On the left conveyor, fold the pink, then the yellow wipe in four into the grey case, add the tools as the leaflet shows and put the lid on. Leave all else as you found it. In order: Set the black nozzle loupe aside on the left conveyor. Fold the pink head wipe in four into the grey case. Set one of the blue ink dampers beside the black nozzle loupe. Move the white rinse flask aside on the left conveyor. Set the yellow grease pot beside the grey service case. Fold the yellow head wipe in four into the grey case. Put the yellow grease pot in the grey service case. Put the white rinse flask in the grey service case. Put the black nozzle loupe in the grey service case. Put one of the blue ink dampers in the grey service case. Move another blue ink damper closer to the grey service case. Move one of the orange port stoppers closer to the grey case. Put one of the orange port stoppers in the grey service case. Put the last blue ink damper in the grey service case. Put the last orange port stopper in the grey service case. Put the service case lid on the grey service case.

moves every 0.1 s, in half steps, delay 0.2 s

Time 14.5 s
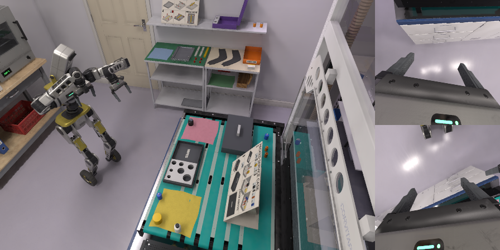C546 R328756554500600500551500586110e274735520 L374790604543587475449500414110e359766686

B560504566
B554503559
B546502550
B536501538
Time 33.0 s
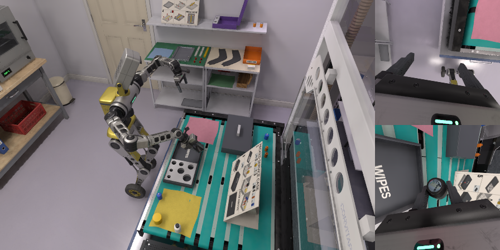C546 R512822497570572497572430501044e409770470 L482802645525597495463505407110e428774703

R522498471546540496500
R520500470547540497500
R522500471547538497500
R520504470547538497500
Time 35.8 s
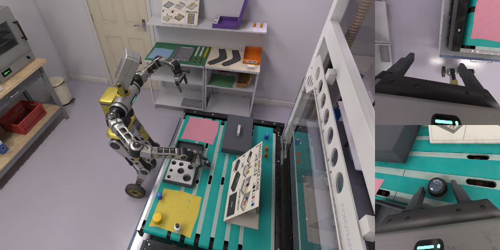C546 R524837481574567509513499401053e413787473 L483802643525597495458506409096e431774701

R486470564468466527500 L557498427512550508500
R484492574470464528495 L557496427510552507500
R482508579472462529500 L558496425510552507500
R481508581473462530500 L557496427508552506500
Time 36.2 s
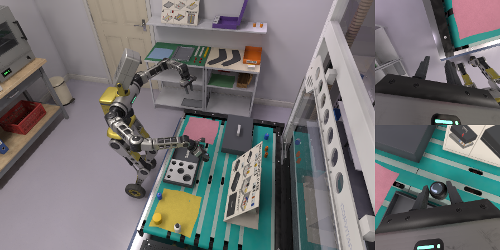C546 R522824489562578508531485406043e417776476 L496802627517598497427510433039e448771685

R483508582475460530500 L557496427508552506500
R483506580478460529500 L556496429506552505500
R482506579480458528500 L556496429506550507500
R481506575483460527500 L556498431506548507500
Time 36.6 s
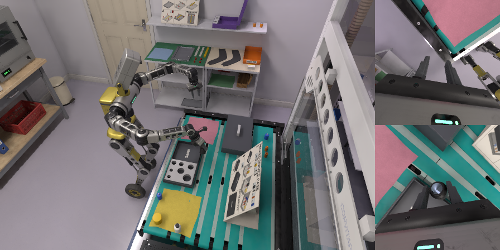C546 R518825506541591505560477424043e425772486 L508801611510599498406509466039e459768665

R485504568488464525500 L546508442504544506500
R488504556492470523500 L536518455503538503500
R488504551494472519500 L532524464501534503500
R486504560493468521500 L523548473501528503500
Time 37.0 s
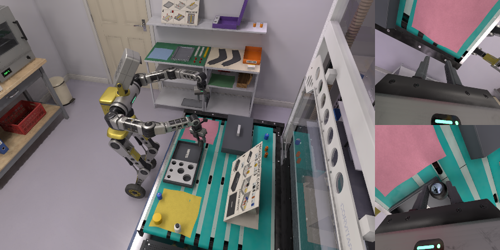C546 R514826522521598503584484448043e434771500 L519801597503600499400503502039e462765640

R483504571494464524500 L511580485501522503500
R489502559496472518500 L505602498502514501500
R495500526498488510500 L503604503
L501574498
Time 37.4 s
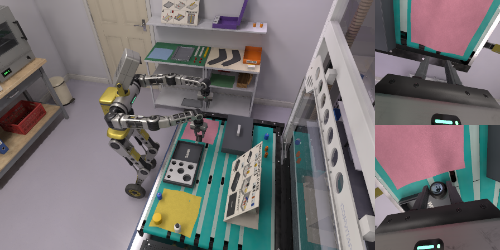C546 R511827535504600501595496470043e439772517 L524812590500600500403500523039e462769626

R499500497 L501532498
L500504500
hold
R500500500501500498492 L500500500499500502506
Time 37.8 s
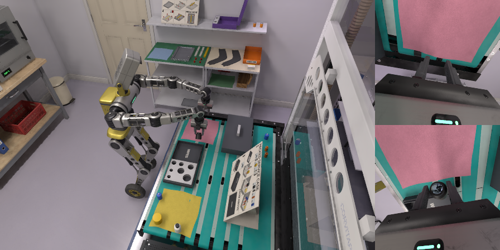C546 R510827538499600500597501475043e440773523 L524828591500600501403500525039e463777629

R500524504 L502524501
R498558510500502500500 L505558502500502500500
R497574512499504502500 L505574504500504500500
R499564506500504500500 L504564502
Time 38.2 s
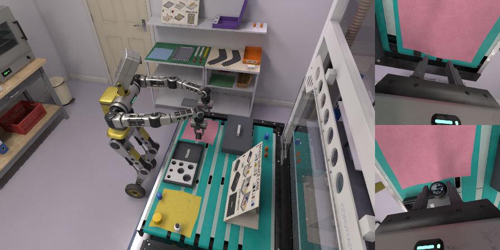C546 R510829538500600500597500475043e440774522 L524829591500600500403500525045e463778629

R496554498 L500546500
R496560489 L502538496500502500500
R500544491 L504524495
R501532494499502502490 L502508496500500500489
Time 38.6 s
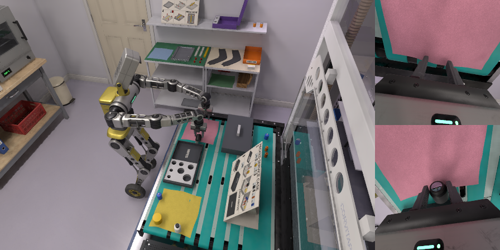C546 R510840541501600500596499473044e440779523 L524842592500600500404500527045e462784628

L503506497500500500500
R500532491 L504506502500500500490
hold
L504506500502500501490
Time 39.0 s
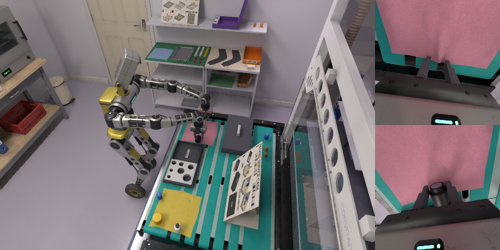C546 R510841541501600500596499472043e440781524 L524845591500600500404500528034e462786627

L505506498502500501490
L504506500502500501493
L504506500499500502493
L505506498
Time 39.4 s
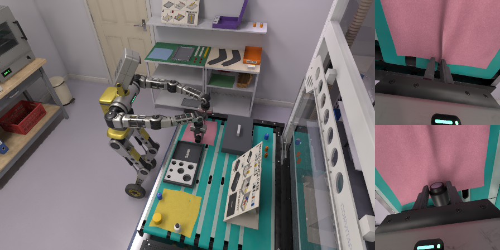C546 R510841541501600500596499472043e440781523 L524845591501600500404501528014e462786627

R501532494
L506506501
hold
hold
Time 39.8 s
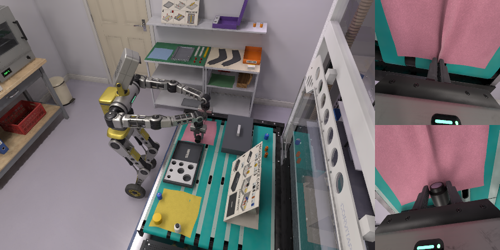C546 R510841541501600500596499472043e440781523 L524845591500600499404500528005e462786627

R501518494
R501504494
R501488494
R501468494499498502500
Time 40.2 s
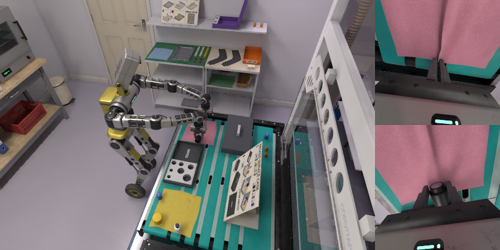C546 R510841541501600500596500472043e440781523 L524845591500600499404500528005e462786628

R501446498500484500500
R500438496500470500500
R493448481500454500500
R485462469500444500500
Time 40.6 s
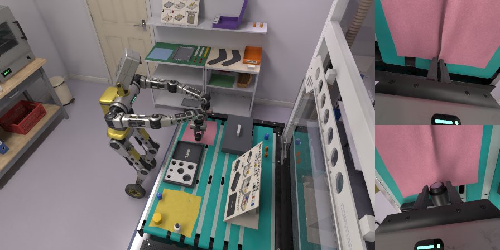C546 R510833540500600500598500480043e440777522 L524845591499600500404499528005e462786628

R481480459500438500500
R479492453499436502500
R478500451499436502500
R478502451500436500500
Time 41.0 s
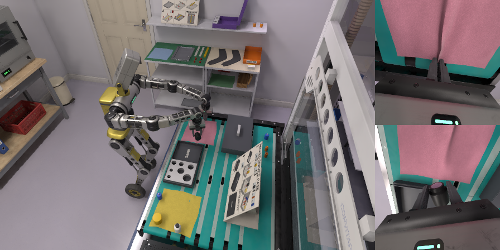C546 R506826533501600500598499522043e438771512 L524845591499600500404499528005e462786628

R478502451502436501500
R478502453501438503500
R476502452499438502500e476490456
R478504453500436500500e474494455
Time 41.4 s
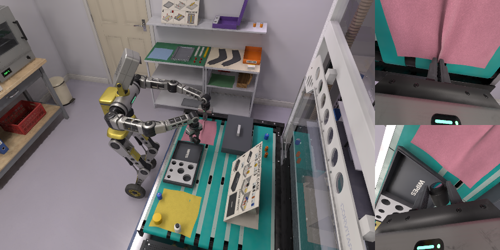C546 R501826522500600501577499564043e433771500 L524845591499600500404499528005e462786628

R479512453500436500500
R481526459499440502500
R488542473499458502500
R496552485500478500500 L506506501501500498500
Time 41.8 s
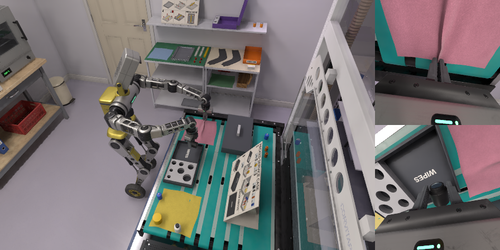C546 R496827512500600500539500592043e428771491 L524845591499600500404499528005e462785628

R500550496
R501538498
R502524501
R502512501
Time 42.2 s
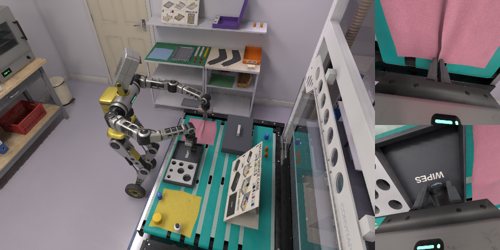C546 R495837509500600500525500597043e426775487 L524845591499600500404499528005e462785627

hold
R503502499500500500514
R503502499500500500511
hold
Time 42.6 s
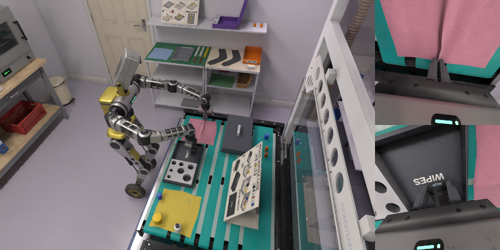C546 R495839509500600500525500597048e427777488 L524845591499600500404499528005e462785627

hold
R503502499499500497500
R505502498493500481500
R511502496490500465500
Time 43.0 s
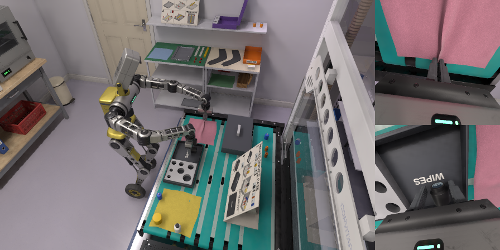C546 R495839509501600500525500597054e427777488 L524845591499600500404499528005e462785627

R512502497488500455500
R514502498488500453500
R514502498489500451500
R512500497488500453500
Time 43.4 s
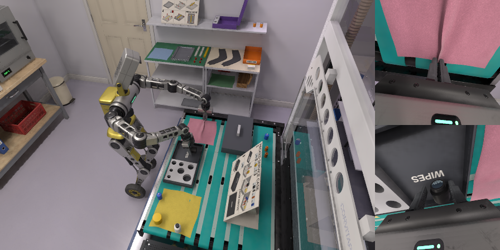C546 R497839509527596492525501597054e421775480 L524845591499600500404499528005e462785627

R512500497488498453500
R512500497489498456500
R509500500493500473500
hold
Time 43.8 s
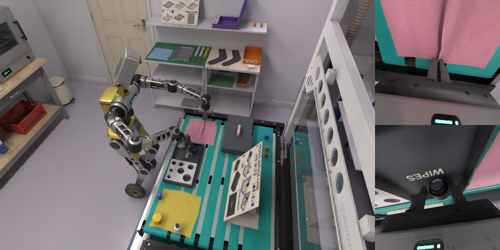C546 R499839508558580485525500597054e413777473 L524845591499600500404499528005e462785627

hold
R503502499500500500500
hold
R501502498
R501502498500500500482
R504502502
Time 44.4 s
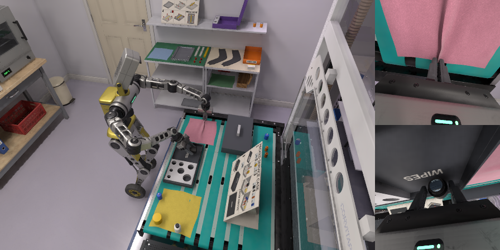C546 R500839508565574483525500597054e412779472 L524845591499600500404499528005e462785627

hold
hold
R502502501500500500492
hold
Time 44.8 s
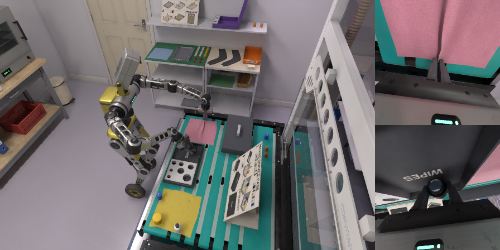C546 R500839508565574483525500597043e412779472 L524845591499600500404499528005e462785627

hold
hold
hold
R504504502
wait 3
R503466499504504500500
R503430499512510499500e490466493
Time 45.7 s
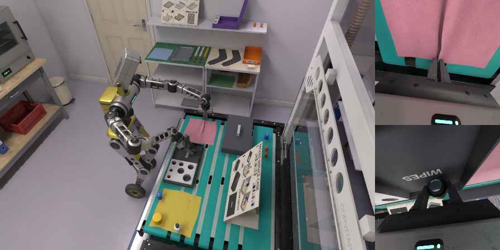C546 R500839509565574483525500597043e412779472 L524845591499600500404499528005e462785627

R506428496525522494500e488470492
R507454494537536491500
R512470488543542489500
R516476483544542489500
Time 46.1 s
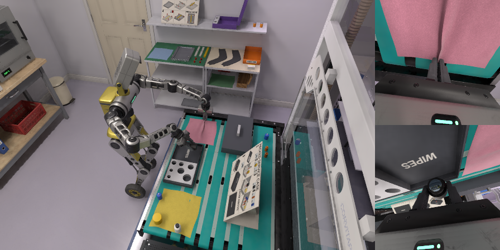C546 R500828509565574485533490594043e410774471 L524845591499600500404499528005e462785627

R521482479544542489500
R522488475544540489500
R523496473544540491500
R524498471545542492500
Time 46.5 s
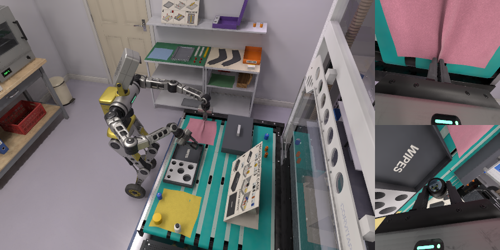C546 R503822505567573488557459571043e408776470 L524845591499600500404499528005e462785627

R525500474545542492500
R526500472545540492500
R525502474545540492500
R523502473546540495500
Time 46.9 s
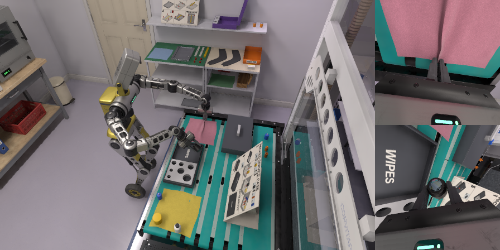C546 R508821500568573492571437533043e407779469 L524845591499600500404499528005e462785627

R523500473546540495500
R524500471546540495500
R525500474546540495500
R523502473546540495500
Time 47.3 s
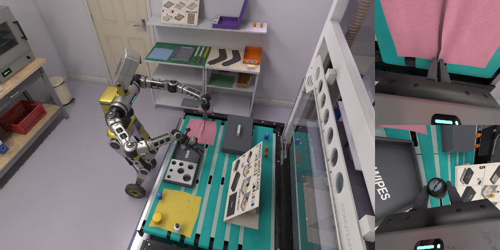C546 R513821494570572496571430488043e408783469 L524845591499600500404499528005e462785627

R523502473546540496500e506508505
R523504473547540497500e508504506
R525504474547538497500
R523508473547538497500
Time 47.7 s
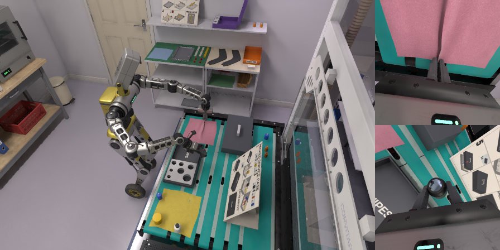C546 R517821488571570500558440445043e409785470 L524845591499600500404499528005e462785627

R521518477547538499500
R519524482548538500500
R512530488548538500500
R509534491546538501500
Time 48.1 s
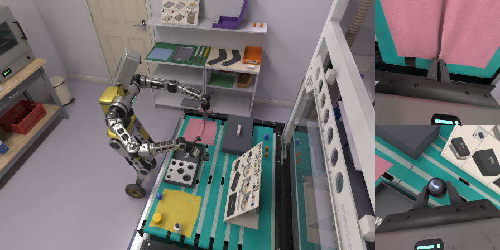C546 R522823483573568504537466413043e411788472 L524845591499600500404499528005e462785627

R506544496533528500500
R504550500518514499500
R503546499506506501500
R501536498502502501500
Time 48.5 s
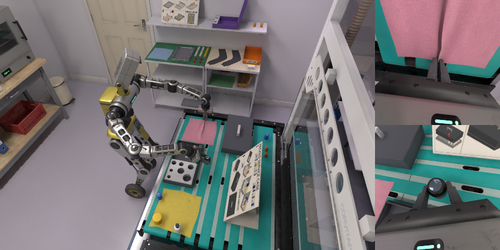C546 R524830481574567507512496401043e411792474 L524845591499600500404499528005e462785627

R500530500
R502526501
R502514501
R502506501502500501521
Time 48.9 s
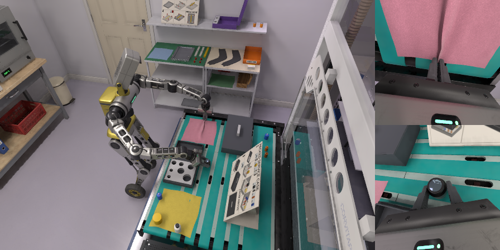C546 R524839480574567507510500400043e411796475 L524845591499600500404499528005e462785627

hold
hold
hold
hold
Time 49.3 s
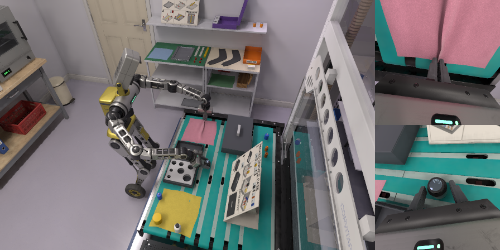C546 R524840481574567507510500400064e412797475 L524845591499600500404499528005e462785627

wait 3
R502454501497500501500
R501412503497496503500
R496406518485486513500
R491434540471474524500
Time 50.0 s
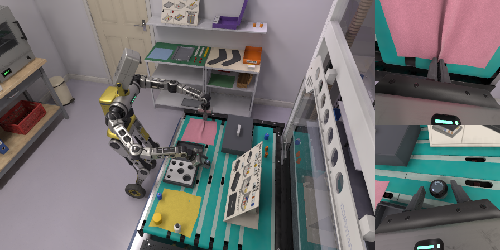C546 R524833481574567507510499401064e412795475 L524845591499600500404499528005e462785627

R488464565467466529500
R484492578469464530472
R484504585471462531500
R482506588473460531500
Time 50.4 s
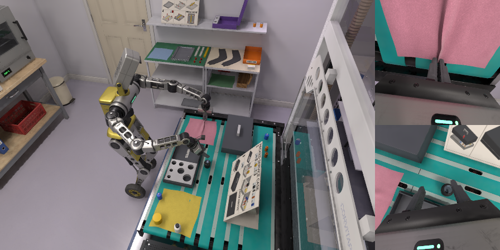C546 R521821491560580506531484406064e416785477 L524845591499600500404499528005e462785627

R482506588477460531500
R483506587480460530500
R483506587481458531500
R482504588483456532500
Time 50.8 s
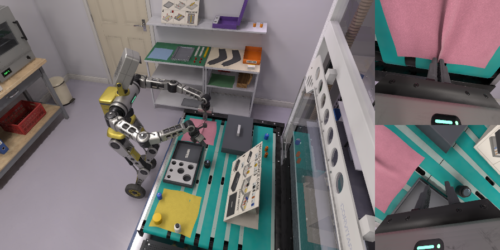C546 R517822510539592504561477424036e425780486 L524845591499600500404499528005e462785627

R482504588486456531500
R483506587489456530500
R484520578490456531500
R485532566494460528500
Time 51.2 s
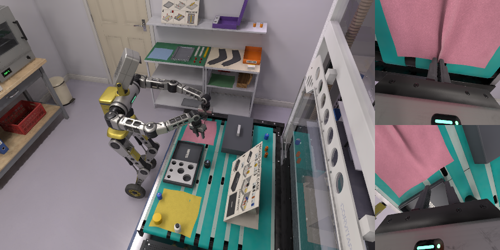C546 R513823529516599502586487451036e435776502 L524845591499600500404499528005e462785627

R491526540499476517500
R499510513499492506500
hold
hold
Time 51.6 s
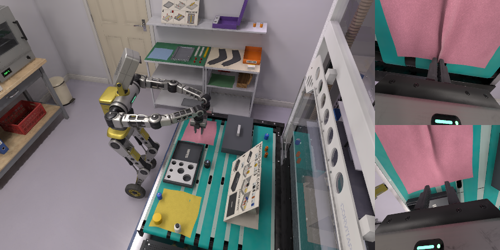C546 R510827540500600500596500472036e440776522 L524845591499600500404499528005e462785627

L506504501501498498531
L506502501
hold
L500498500
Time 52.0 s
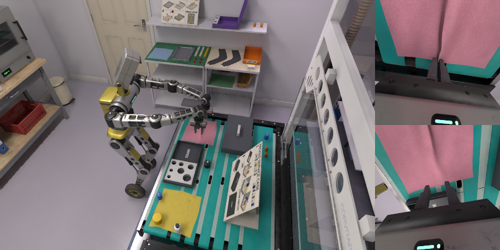C546 R510827540500600500596500472036e440776523 L524844592499600500404499528019e462785627

L499482497
L496464494500498500500
L489462482498496499500
L483472475500496500500
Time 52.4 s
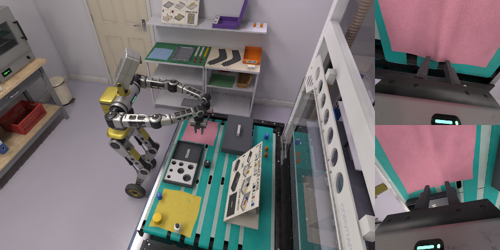C546 R510827540500600500596500472036e440776523 L525842591500600500404500527036e463784628

L487486481
L493496492500498500500
hold
hold
